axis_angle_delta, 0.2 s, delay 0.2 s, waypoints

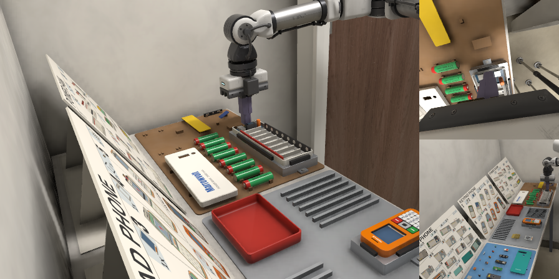R 596 -303 47, 0 0 -100, -91 -41 0, 0. Base. Camera 670 556 405, 3 -90 -43, -99 2 -10

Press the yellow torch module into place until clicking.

position: 0.0 0.0 -1.4; rotation: -0.15 -0.19 -0.97 0.5
base: 0.0 0.0 0.0
